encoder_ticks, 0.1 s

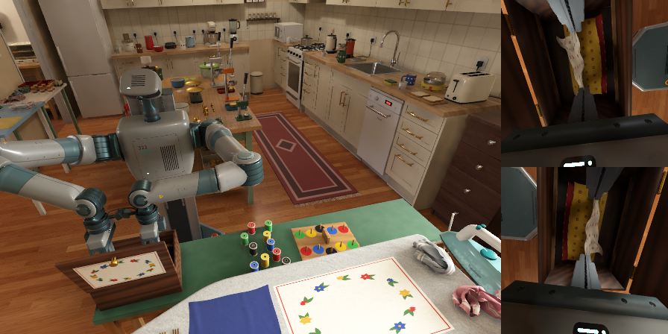R joints 122 35 -125 120 -82 63 -11, 548 -176 873, 13 1 -99, 99 -3 13, 2. L joints 97 13 -92 105 89 -88 1, 552 -32 873, 13 0 -99, -99 2 -13, 2. Torso joints 575. Base. Camera 1238 125 1633, -82 21 -54, 27 96 -3
3432,2447,626,3413,1116,2760,1920,2,3153,2200,1000,3244,3062,1048,2057,2,575,0,0,2048

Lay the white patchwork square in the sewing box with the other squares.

3417,2446,617,3421,1146,2756,1911,1,3131,2200,999,3254,3088,1047,2065,0,575,0,0,2048
